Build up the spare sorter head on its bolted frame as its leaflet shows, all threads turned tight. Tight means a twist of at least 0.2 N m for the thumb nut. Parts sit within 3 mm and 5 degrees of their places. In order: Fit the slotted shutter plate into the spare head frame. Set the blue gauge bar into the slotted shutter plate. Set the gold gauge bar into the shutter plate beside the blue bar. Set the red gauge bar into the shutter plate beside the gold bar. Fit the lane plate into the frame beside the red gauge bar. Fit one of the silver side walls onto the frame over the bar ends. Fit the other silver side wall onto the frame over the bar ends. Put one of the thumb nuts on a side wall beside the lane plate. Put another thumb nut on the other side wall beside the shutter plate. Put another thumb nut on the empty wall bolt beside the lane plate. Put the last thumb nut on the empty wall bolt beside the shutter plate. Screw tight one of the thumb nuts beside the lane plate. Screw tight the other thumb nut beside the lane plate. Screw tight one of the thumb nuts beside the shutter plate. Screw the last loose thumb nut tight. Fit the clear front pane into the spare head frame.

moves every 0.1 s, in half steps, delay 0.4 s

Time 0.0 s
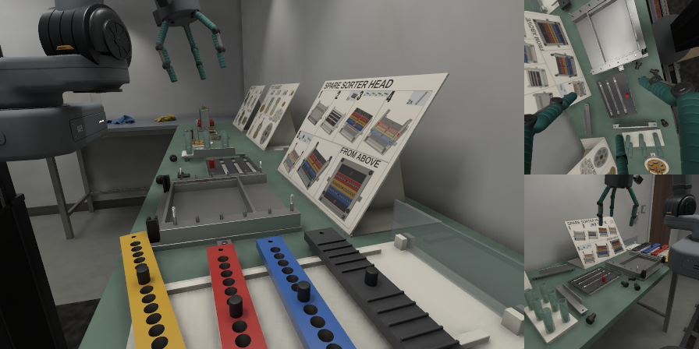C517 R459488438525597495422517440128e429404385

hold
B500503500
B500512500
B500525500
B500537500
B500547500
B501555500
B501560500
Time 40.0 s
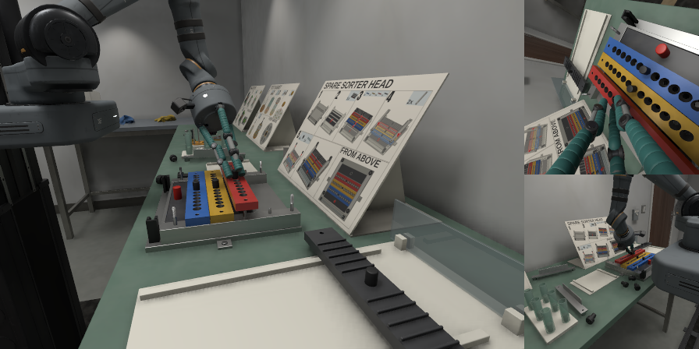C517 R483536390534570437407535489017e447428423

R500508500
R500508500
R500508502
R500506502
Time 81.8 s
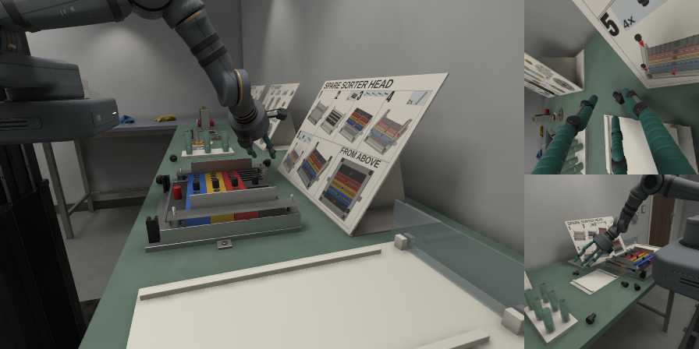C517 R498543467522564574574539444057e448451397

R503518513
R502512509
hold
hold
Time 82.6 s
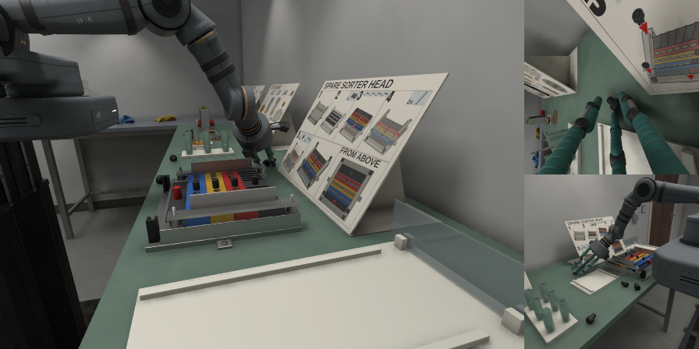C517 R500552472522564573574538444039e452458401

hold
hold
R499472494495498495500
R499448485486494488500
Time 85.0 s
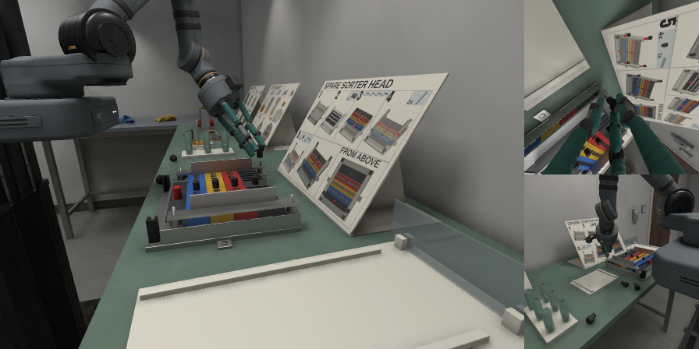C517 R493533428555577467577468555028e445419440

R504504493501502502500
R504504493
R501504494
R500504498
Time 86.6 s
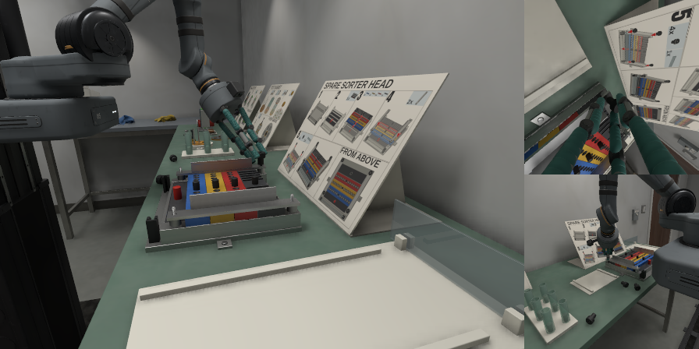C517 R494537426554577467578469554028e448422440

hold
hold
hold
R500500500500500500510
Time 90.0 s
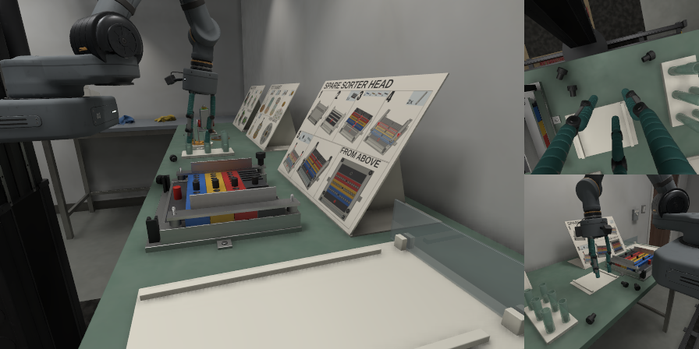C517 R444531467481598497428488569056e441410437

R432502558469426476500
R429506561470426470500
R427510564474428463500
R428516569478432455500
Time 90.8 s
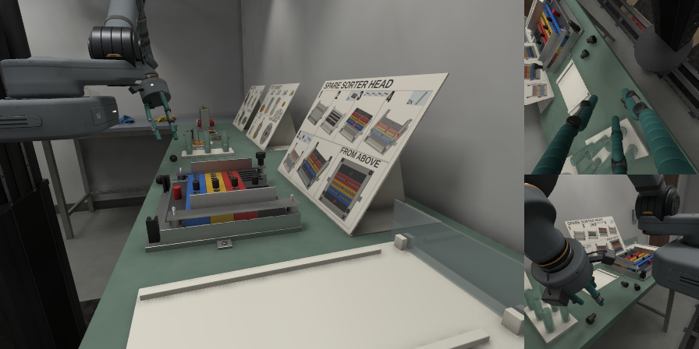C517 R415533493541580456411523460056e400426488

hold
hold
hold
hold
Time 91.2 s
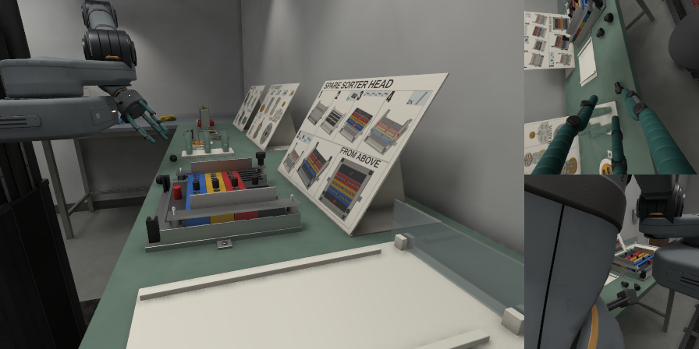C517 R405535502569565466433538436056e372439498

hold
B500494500
B500482500
B500469500
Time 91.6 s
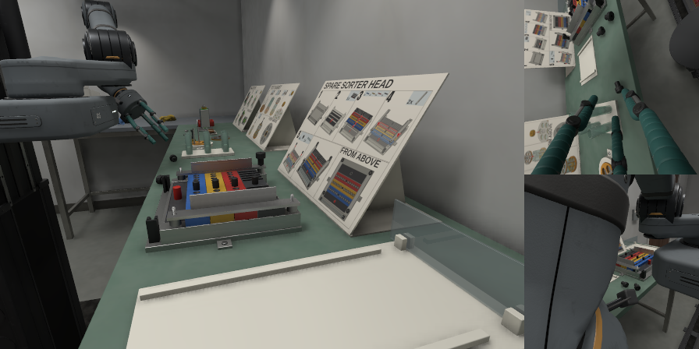C517 R405535502569564467434538435056e371439498

B500459500
B500450500
B500443500
B500438500
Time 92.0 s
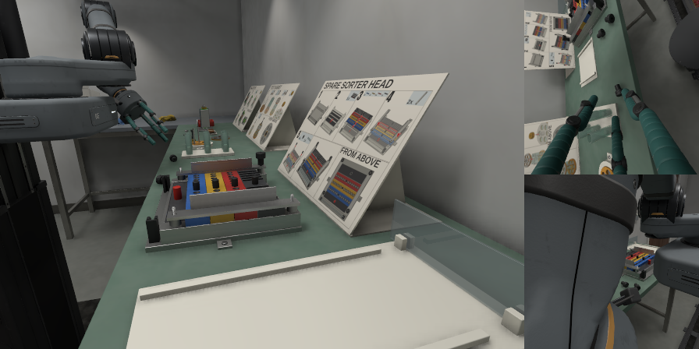C517 R406536500569564467434538435056e372439495

B500436500
B500437500
B500441500
B500447500
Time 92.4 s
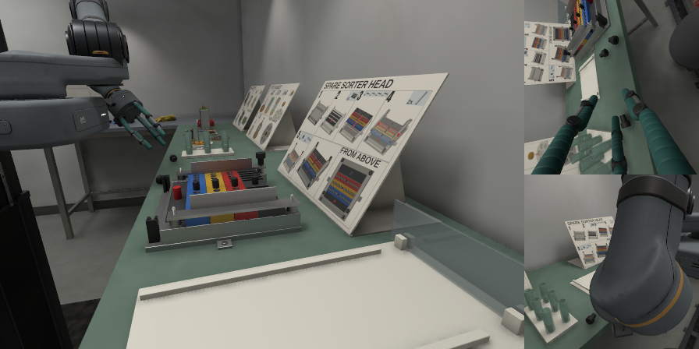C517 R412536475569564467434538435056e377439474

B500454500
B500464500
B500475500
B500488500
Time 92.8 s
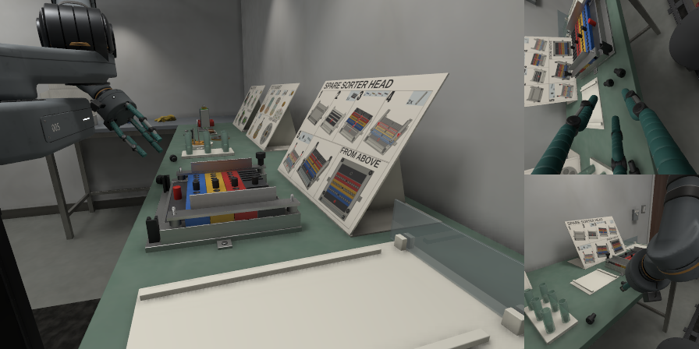C517 R417535452569565467434538435056e383439447

hold
hold
hold
hold
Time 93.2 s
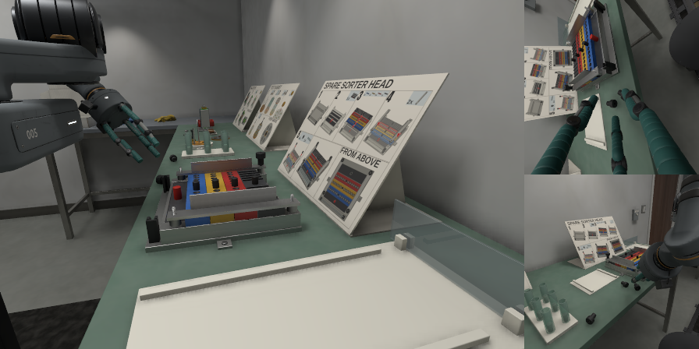C517 R421535434569565468434538435056e387439431

hold
hold
hold
R507518496500500500482
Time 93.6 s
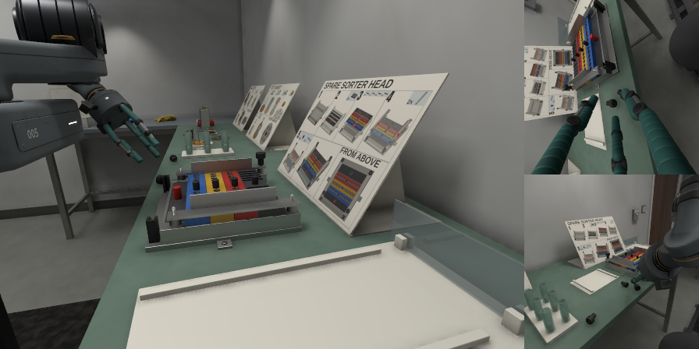C517 R421535435569564467434538435056e387439431

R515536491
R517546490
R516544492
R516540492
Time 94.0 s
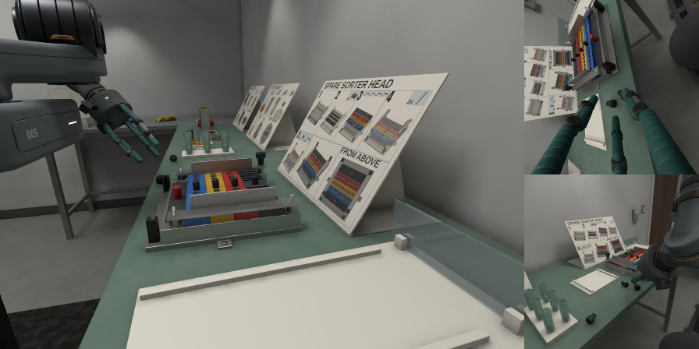C517 R421536435569565467434538435056e387439430

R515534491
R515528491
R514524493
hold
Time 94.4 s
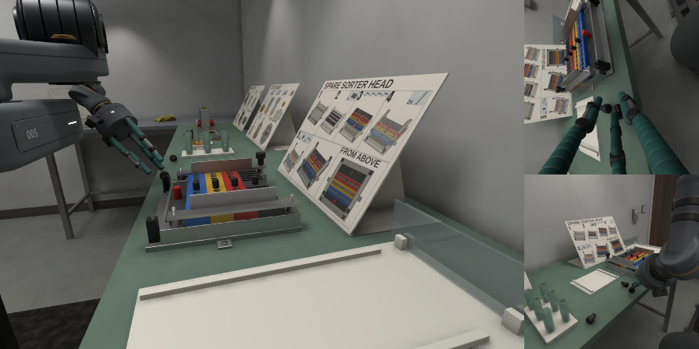C517 R424544433569564467434538435038e388445432

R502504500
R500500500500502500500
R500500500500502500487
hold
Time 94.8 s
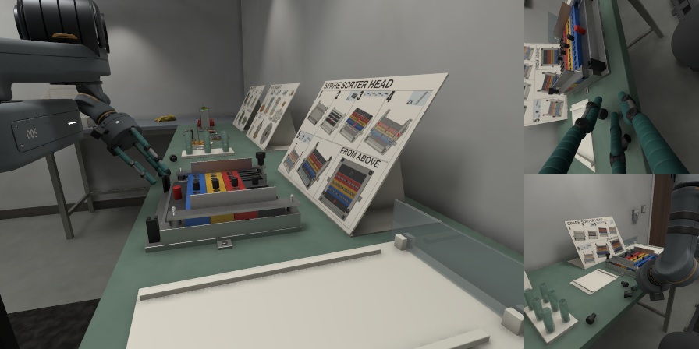C517 R428551431569564467434538435038e389450433

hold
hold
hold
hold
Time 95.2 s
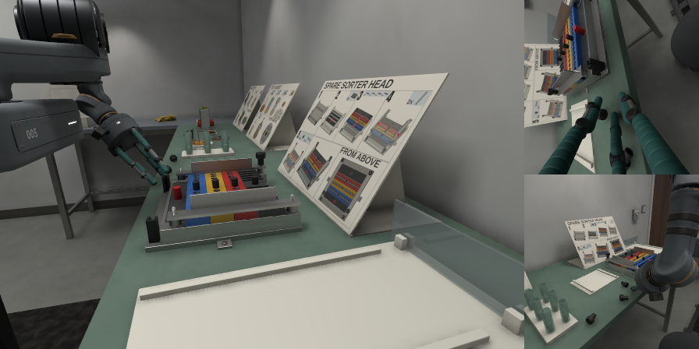C517 R428551431569564467433538436037e389450434

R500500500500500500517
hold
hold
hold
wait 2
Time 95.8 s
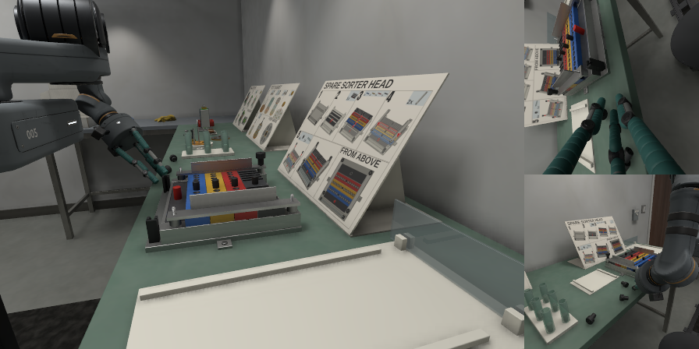C517 R428551431569564467433538436025e389450434

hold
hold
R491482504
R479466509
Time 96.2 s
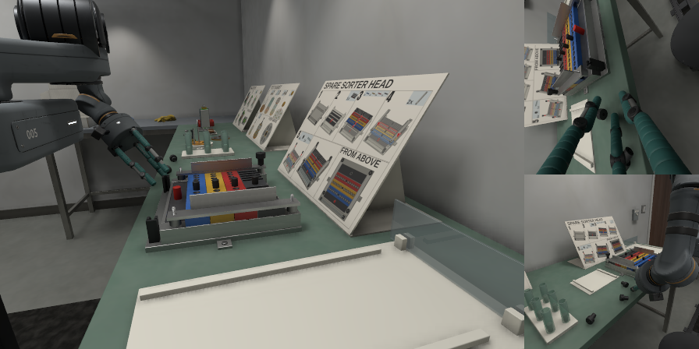C517 R428551431569564467433538436042e389450434

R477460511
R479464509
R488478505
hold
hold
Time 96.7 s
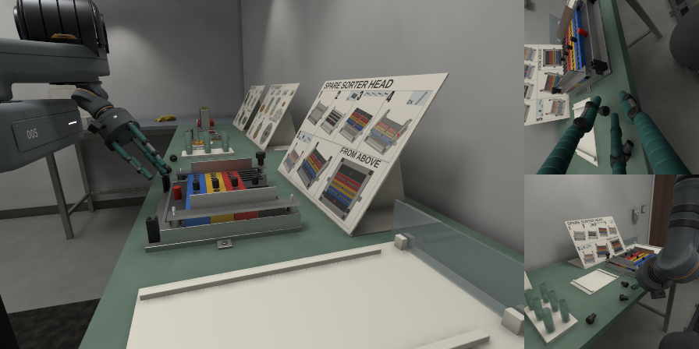C517 R425547432569565467433538436042e388448433

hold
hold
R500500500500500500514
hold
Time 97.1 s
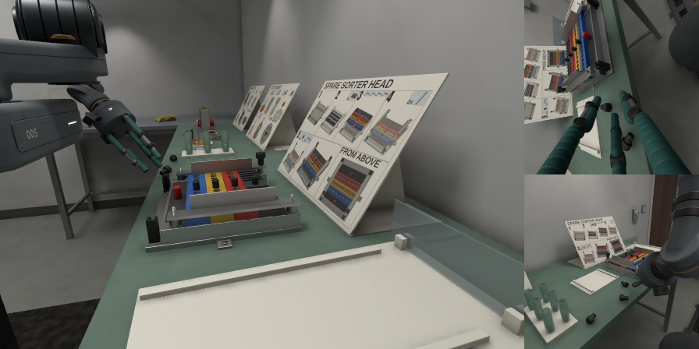C517 R423543433569565467433538436042e387444432

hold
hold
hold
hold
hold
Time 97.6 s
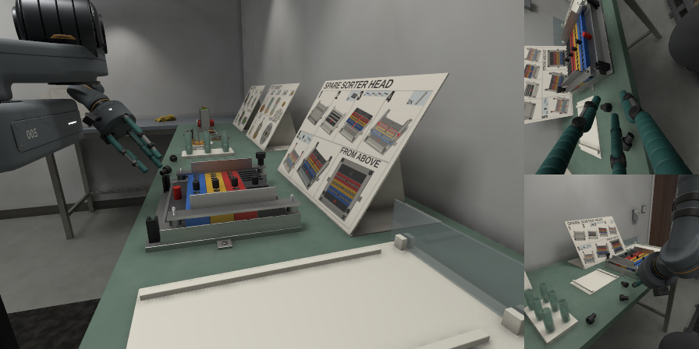C517 R423543433569564467433538436048e387444432

hold
R502496509509514504500
R505492522518532509500
R507494531527550515500
R507496537531560518500
R507496541527568517500
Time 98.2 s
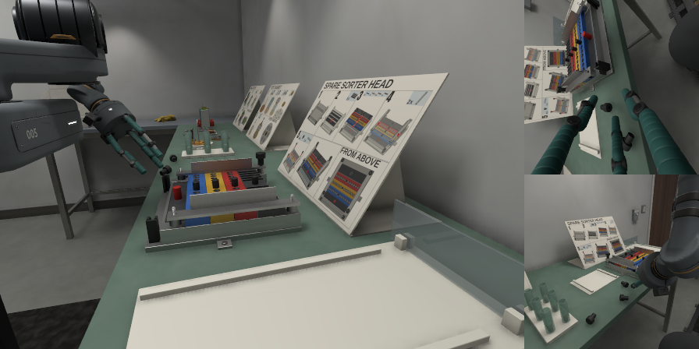C517 R423543434568565466433538437056e387444432

R507498541521570515500
R507498541515572514500
R507496539509574515500
R507496539503574513500
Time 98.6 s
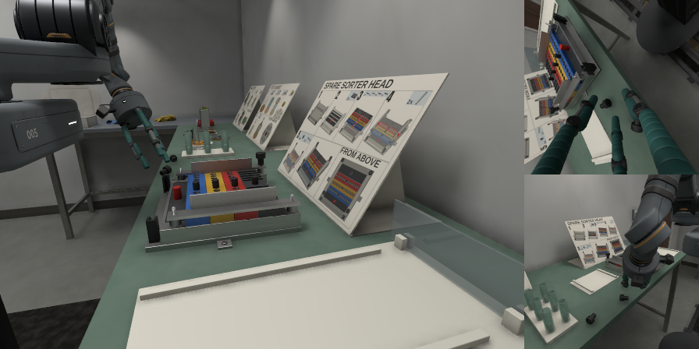C517 R424541441546579458411539476056e401440433

R505496540498572510500
R503496540490572508500
R502498535485568509500
R501508523488550507500
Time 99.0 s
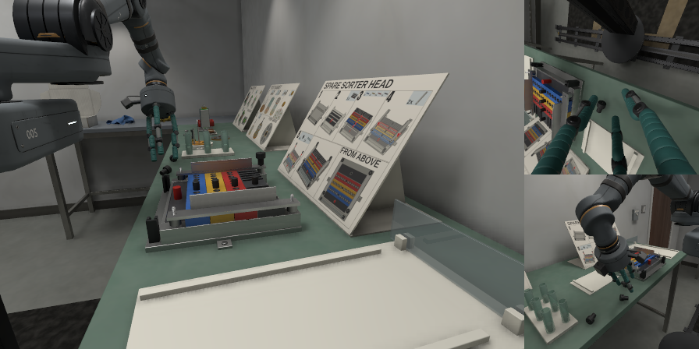C517 R425540450511586450410529532056e418442438

R500518508491528502500
R498514500496512501500
hold
R500500500
